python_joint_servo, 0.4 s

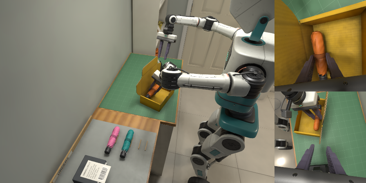R joints 88 36 -79 79 99 -87 -40, 548 -142 227, 2 31 -95, 99 -11 -2, 40. L joints 87 19 -112 95 59 -62 -7, 529 45 49, 40 -5 -92, -91 10 -40, 37. Torso joints 382. Base. Camera 215 923 851, 34 -67 -66, -89 -46 1
right.servo_j([1.545, 0.627, -1.376, 1.380, 1.730, -1.516, -0.698])
right.gripper.move(0.040)
left.servo_j([1.524, 0.327, -1.962, 1.661, 1.038, -1.074, -0.127])
left.gripper.move(0.037)
torso.move(0.382)
base.move(0.000, 0.000, 0.000)

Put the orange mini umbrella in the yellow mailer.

right.servo_j([1.546, 0.627, -1.376, 1.377, 1.731, -1.517, -0.699])
left.servo_j([1.504, 0.309, -2.000, 1.634, 1.011, -1.034, -0.103])
left.gripper.move(0.031)
